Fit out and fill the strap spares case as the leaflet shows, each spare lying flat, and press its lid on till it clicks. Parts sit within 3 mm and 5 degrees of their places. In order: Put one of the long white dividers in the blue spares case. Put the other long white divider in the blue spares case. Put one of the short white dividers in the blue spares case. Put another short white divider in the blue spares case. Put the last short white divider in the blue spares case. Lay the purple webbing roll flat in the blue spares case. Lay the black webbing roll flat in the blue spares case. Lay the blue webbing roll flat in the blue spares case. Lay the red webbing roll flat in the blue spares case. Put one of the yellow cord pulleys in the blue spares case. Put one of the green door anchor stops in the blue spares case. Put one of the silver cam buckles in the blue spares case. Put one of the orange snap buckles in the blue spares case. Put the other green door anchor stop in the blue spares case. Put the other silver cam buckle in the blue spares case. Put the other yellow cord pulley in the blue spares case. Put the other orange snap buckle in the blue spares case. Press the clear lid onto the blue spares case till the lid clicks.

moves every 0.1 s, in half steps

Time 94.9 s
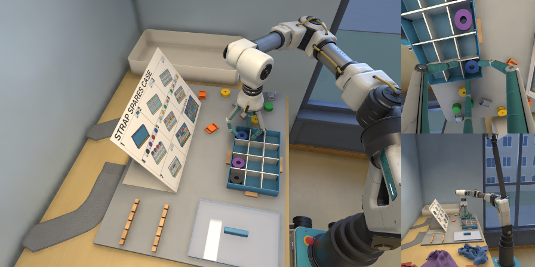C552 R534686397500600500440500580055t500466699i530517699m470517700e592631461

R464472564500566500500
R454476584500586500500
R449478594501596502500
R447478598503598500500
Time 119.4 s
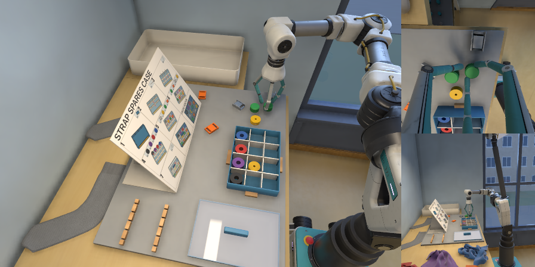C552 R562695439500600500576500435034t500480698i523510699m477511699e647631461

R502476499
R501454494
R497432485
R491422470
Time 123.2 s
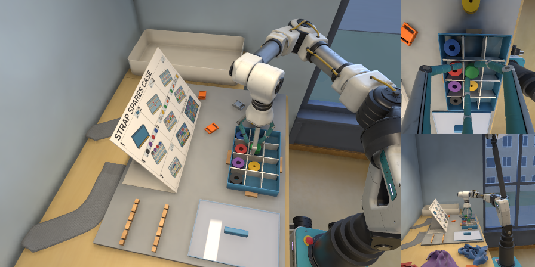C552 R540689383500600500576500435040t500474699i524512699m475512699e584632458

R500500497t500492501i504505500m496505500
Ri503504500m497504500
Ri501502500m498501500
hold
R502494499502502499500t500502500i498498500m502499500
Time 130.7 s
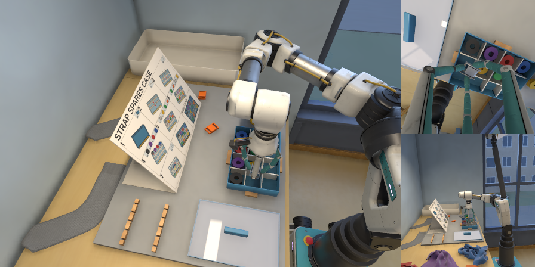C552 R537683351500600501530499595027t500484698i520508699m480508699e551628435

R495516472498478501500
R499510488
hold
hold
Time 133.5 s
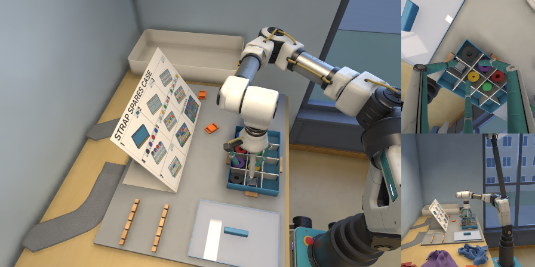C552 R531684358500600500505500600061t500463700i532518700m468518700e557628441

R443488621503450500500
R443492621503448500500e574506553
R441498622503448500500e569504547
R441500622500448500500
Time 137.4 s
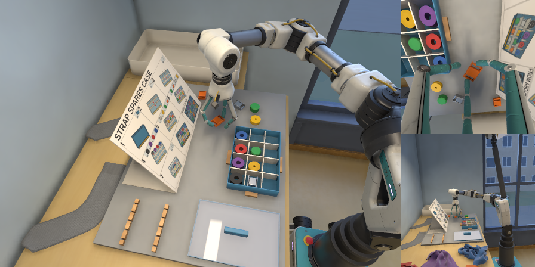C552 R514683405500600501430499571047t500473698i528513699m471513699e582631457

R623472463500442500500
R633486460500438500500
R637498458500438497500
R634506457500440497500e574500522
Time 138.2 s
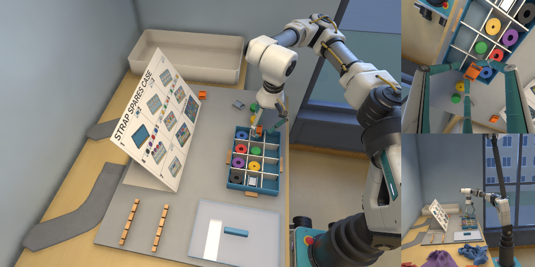C552 R549684395499600501403499522047t500473698i528513699m471513699e601631463

hold
hold
hold
hold
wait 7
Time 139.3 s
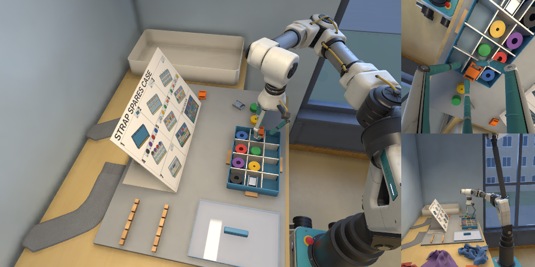C552 R551685394500600500402500521047t500473698i528513699m471513699e602631463

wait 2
R500510497
R500522497499500498500
R500522497t500498500i495500499m506500499
Rt500494501i500503500m500503500
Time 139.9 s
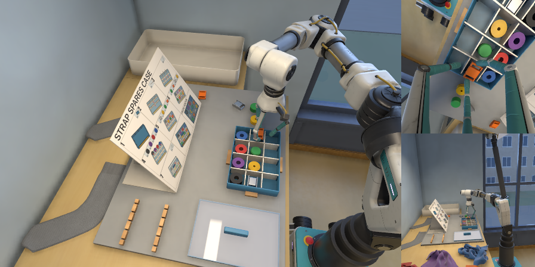C552 R550688394500600500402500521047t500472699i528513699m471513699e603632463

Rt500491501i504505500m497505500
Rt500493501i504505501m496505501
Rt500496500i503504500m497504500
R502496499t500503500i497499500m502499500
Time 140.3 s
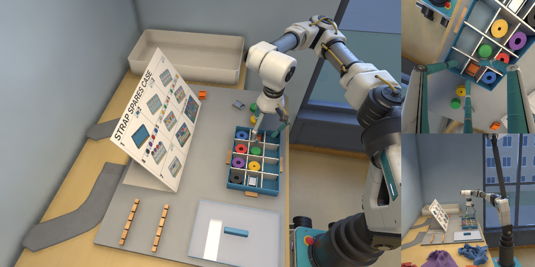C552 R550688394500600500402500521061t500463700i532519700m469518699e603632463

R503484508t500504499m504498499
R504472519500502500500t500507498i491494498m509494498
R506468550500506500500t500507499i491494498m509495499
R506472579500510500500t500499501i500500501m499501501
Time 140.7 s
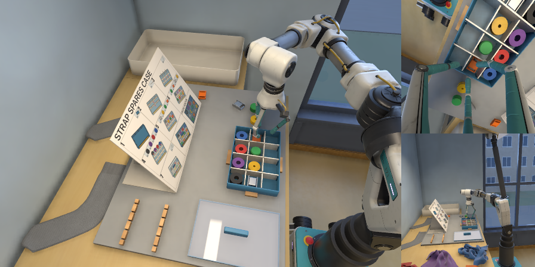C552 R551685397501600500402501522043t500471698i524514698m476514698e606632464

R508480605501512502500t500497502m496502502
R508486616501512502500t500497501
R510494622503514500500
R510502622502514499500
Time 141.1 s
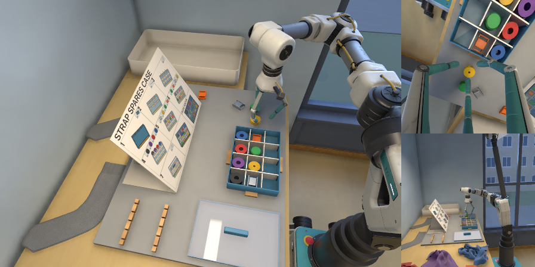C552 R552683415500600500404500528051t500468700i527516700m473516700e622631465

R510510615502512499500
R508518602500512500500
R506526574
R504530544
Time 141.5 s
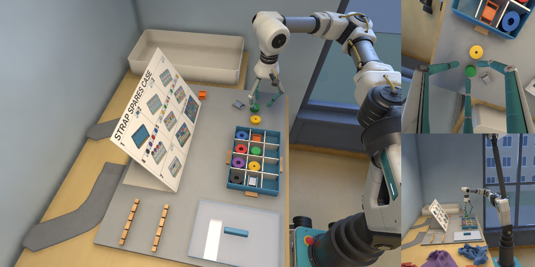C552 R553686432501600499406501534051t500468700i527516700m472516700e634631464

R503524518503502500500
R502514506
hold
hold
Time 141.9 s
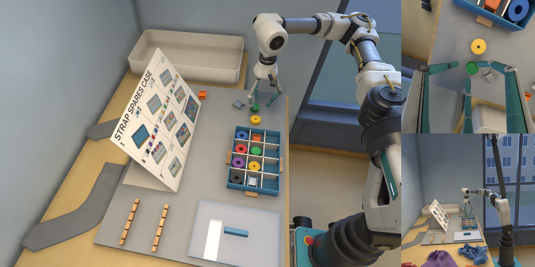C552 R553689435501600500406500535051t500468700i527516700m473516700e635631464

hold
R500510497
R502520496
R502528496500500503500
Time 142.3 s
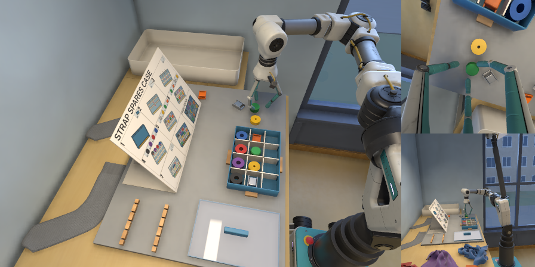C552 R553691435500600500406500535051t500468700i527516700m473516700e636631464

R502528499t500503500i497498500m503499500
R502522499t500509500i492495500m508496500
R500514497500500500500t500501500i498499500m502499500
Rt500505499i493496498m507496498
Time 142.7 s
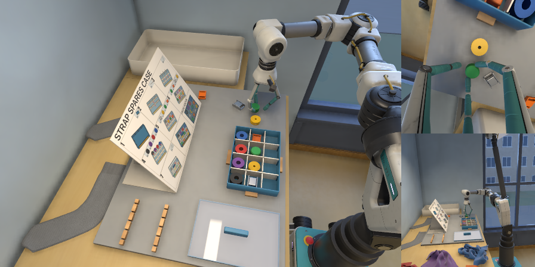C552 R553695435500600500406500535043t500472700i524513700m475514700e637631463

Rt500505498i491496497m509495497
Rt500507498i490495497m510495497
hold
hold
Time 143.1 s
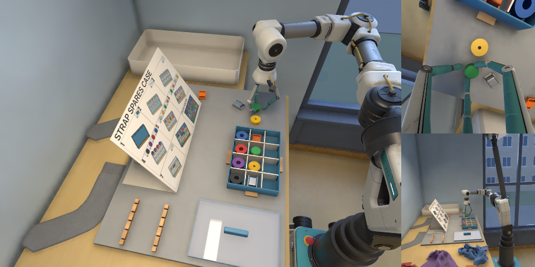C552 R553695435500600500406500535035t500479697i523510699m477511699e637631463

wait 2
R503494498
R503474498
R502450496
R500428483
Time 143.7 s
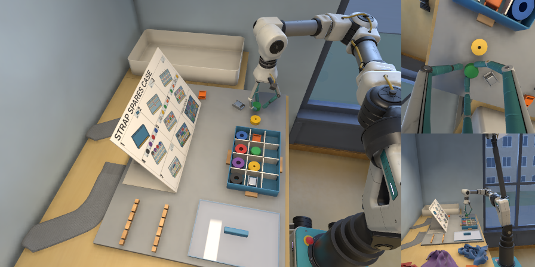C552 R553691434500600500406500535034t500479697i523510699m477510699e637631463

R501422463
R502436426
R503456393
R503472368
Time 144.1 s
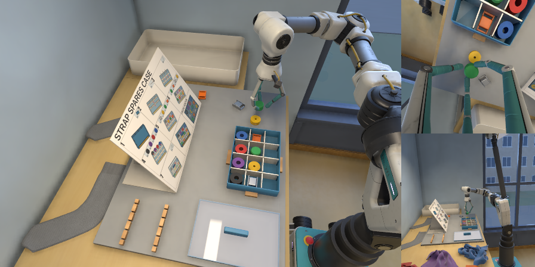C552 R553682423500600500406500535034t500480697i523510699m477510699e630631464

R502482357e403498505
R503488351e390494499
R504490348
R505494347
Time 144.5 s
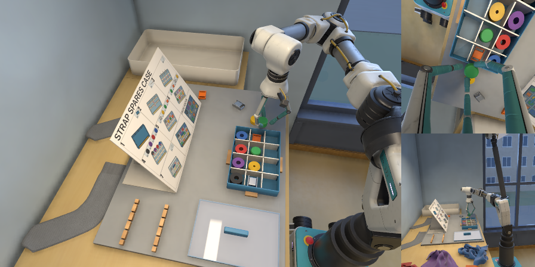C552 R553680400500600500406499535034t500480697i523510699m477510699e612630464

R506496349
R506498349
R504500348e338486443
R504504348e338480426
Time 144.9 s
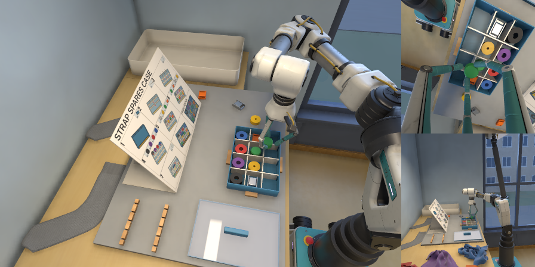C552 R553681376500600501406499535034t500480697i523510699m477510699e585629458

R504506348
R506508352
R506508359
R505516389
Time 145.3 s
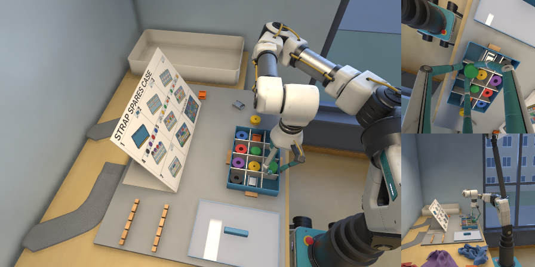C552 R553682354500600501406500535034t500480697i523510699m477510699e558625442

R504520422
R503518456
hold
hold
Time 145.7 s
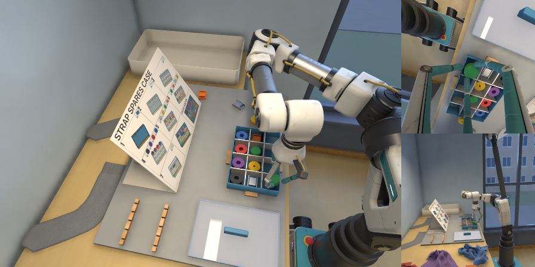C552 R554685346500600500406500535034t500480697i523510699m477510699e549625433

hold
hold
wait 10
R502506499
R502512499
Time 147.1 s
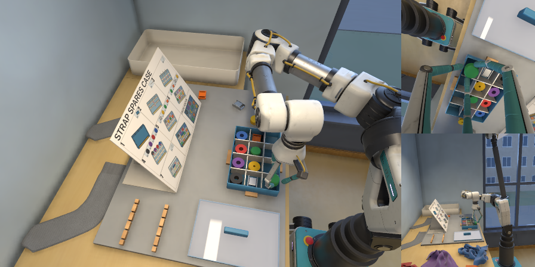C552 R554685346500600500406500535034t500480697i523510699m477510699e549626433

R502518499
R503518498
Rt500497501i494500499m506500499
Rt500493501i500503500m500503500
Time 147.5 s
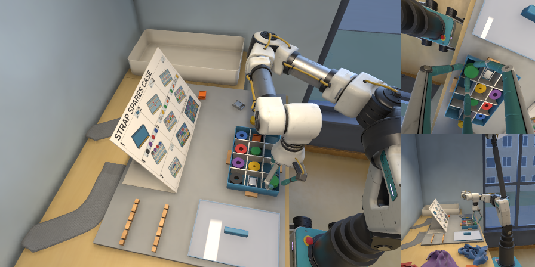C552 R554688346500600500406500535035t500479698i523510699m476510699e549628434

R500500497t500490502i504506501m497505501
Ri504506501m496505501
Rt500496501i504504501
R500496500t500502500i498499500m502499500
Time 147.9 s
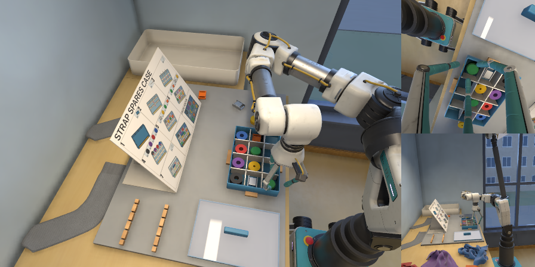C552 R554688346500600500406500535049t500469700i526516700m473516700e549628434

R498486511t500505499i494496499m507496499
R496474529502504499500t500508498i490494497m510494497e535486536
R489472564500508500500t500507498i491494497m509495497
R485476596500512500500t500498501i504502501m497502501
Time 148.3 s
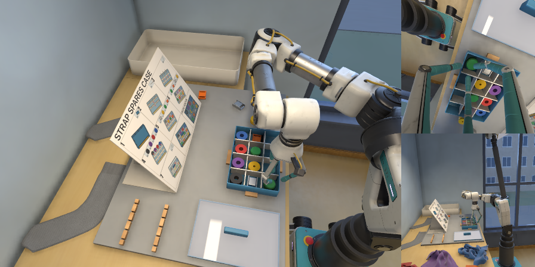C552 R553686351500600500407500537029t500477698i517510697m482510697e553626438

R479484623500514500500
R478488635501516502500
R476490639503518500500e654514590
R476490639503518500500e652510574
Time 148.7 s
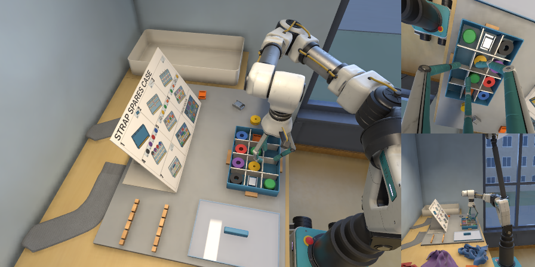C552 R549684371500600499410500544042t500473699i524514699m477514699e575629454

R476492639503518500500e647508560
R476494639502516499500e638510547
R474496640500516500500e630510536
R474498640500516500500
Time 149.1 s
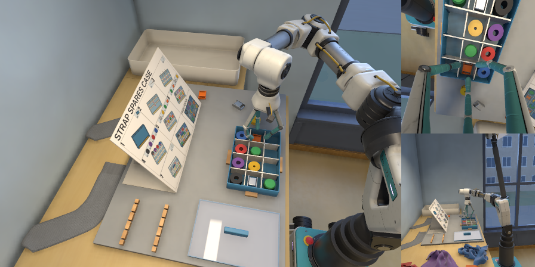C552 R545683393500600499415501552042t500473699i524514699m477514699e597630462

R474500640503518500500
R476502639503518500500
R476504639503518500500
R476506639501516502500
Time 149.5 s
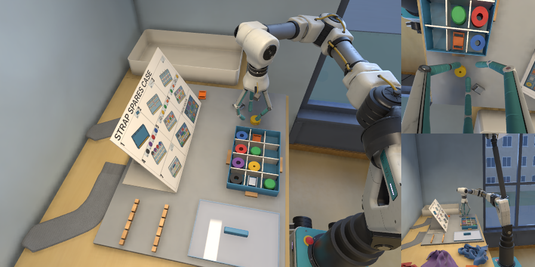C552 R540683416500600499420501560042t500473699i524514699m477514699e611631464

R477506634501516502500m499500500
R479510623503516500500
R484520592503512500500
R490530559
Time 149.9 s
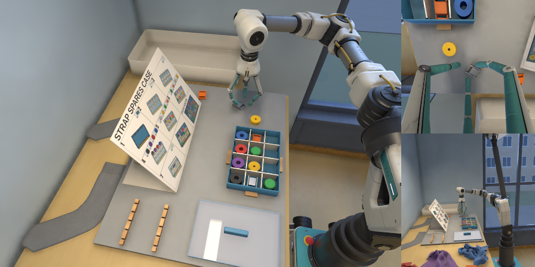C552 R537685436500600499426501567043t500473699i524514699m476514699e618632465

R497526527
R500516510
hold
hold
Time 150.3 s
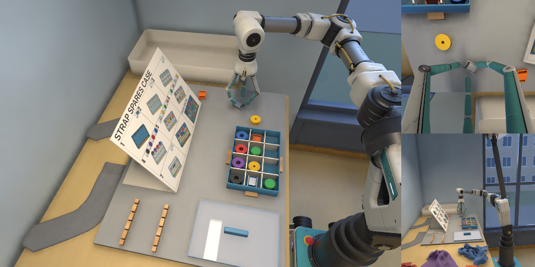C552 R536689440500600500426500568043t500473699i524514699m476514699e620632465

hold
hold
R502514496
R502532496500502500500
R502542499
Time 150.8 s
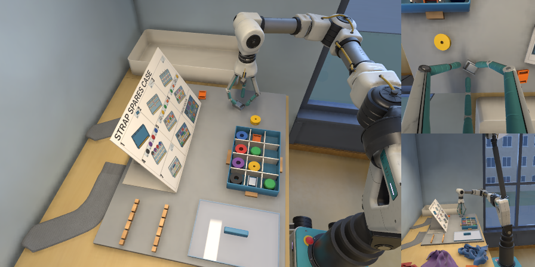C552 R536691440500600500427500568043t500473699i524514699m476514699e620633465

R502540499t500503500i498499500m502499500
R502530499t500508500i493496500m507496500
R500518497t500501500i498499500m502499500
Rt500505498i493496498m507496498
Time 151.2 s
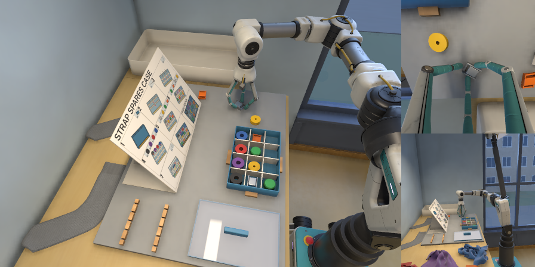C552 R536697440500600500427500568034t500478699i521512700m479511700e621633465

Rt500505498i491496497m509496497
Rt500506499i491495498
hold
Rt500501500
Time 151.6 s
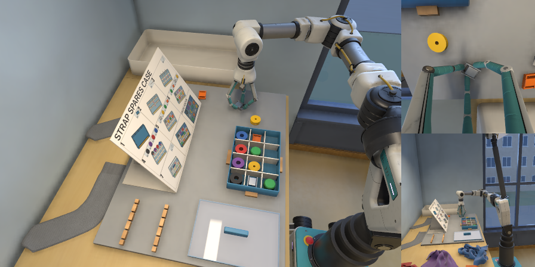C552 R536697440500600500427500568028t500483698i520509699m479509699e621633465

hold
Ri492499498
R500496497
R502476496
R502452496
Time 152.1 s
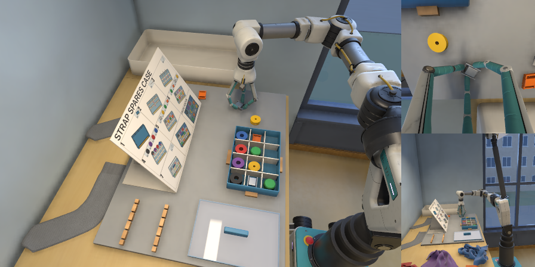C552 R536697440500600500427500568028t500483698i520508699m479509699e621633465

R504428492
R506416481501504502500
R514424454500518500500
R525440424500536500500
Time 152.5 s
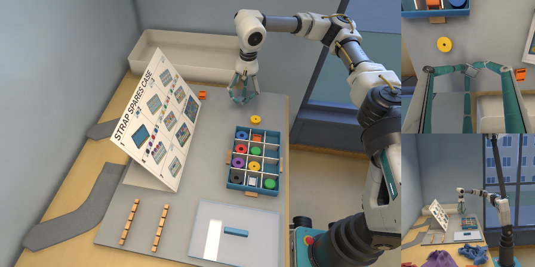C552 R537686437500600500429500570028t500483698i520508699m479509699e619632465

R534460395500550500500e483488500
R540472376500556500500
R542482365500560500500
R543490362500562500500
